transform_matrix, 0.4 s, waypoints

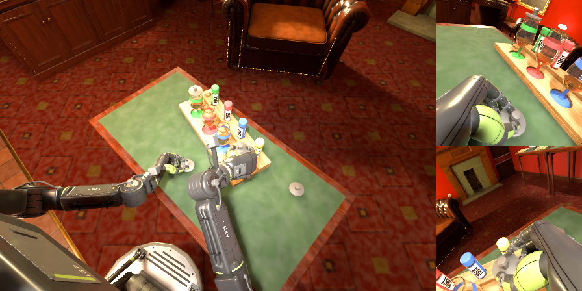R 553 -134 965, 71 40 -58, 49 -87 0, 17, tips 15 25 124, 15 69 125, 7 43 71, -10 40 63, -21 39 56. L 471 40 824, 60 -56 -57, -68 -73 0, 2, tips 15 -34 124, 17 -58 125, 6 -44 71, -10 -40 63, -21 -39 57. Base. Camera 189 -252 1578, 47 26 -85, 50 -87 1
right matrix: 0.508 0.486 0.712 0.553 0.279 -0.874 0.397 -0.134 0.815 -0.003 -0.579 0.965; gripper: 0.017; thumb: 0.015 0.025 0.124; index: 0.015 0.069 0.125; middle: 0.007 0.043 0.071; ring: -0.010 0.040 0.063; little: -0.021 0.039 0.056
left matrix: 0.421 -0.682 0.598 0.471 -0.390 -0.731 -0.559 0.040 0.819 0.002 -0.574 0.824; gripper: 0.002; thumb: 0.015 -0.034 0.124; index: 0.017 -0.058 0.125; middle: 0.006 -0.044 0.071; ring: -0.010 -0.040 0.063; little: -0.021 -0.039 0.057
base: 0.000 0.000 0.000

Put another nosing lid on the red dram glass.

right matrix: 0.507 0.486 0.712 0.542 0.279 -0.874 0.397 -0.140 0.815 -0.003 -0.579 0.976; gripper: 0.016; index: 0.015 0.069 0.126; middle: 0.007 0.043 0.074; ring: -0.010 0.040 0.066; little: -0.022 0.039 0.059
left matrix: 0.421 -0.682 0.598 0.471 -0.390 -0.731 -0.560 0.040 0.819 0.003 -0.574 0.842; gripper: 0.000; thumb: 0.017 -0.051 0.118; index: 0.019 -0.043 0.120; middle: 0.006 -0.044 0.067; ring: -0.010 -0.040 0.059; little: -0.021 -0.039 0.054
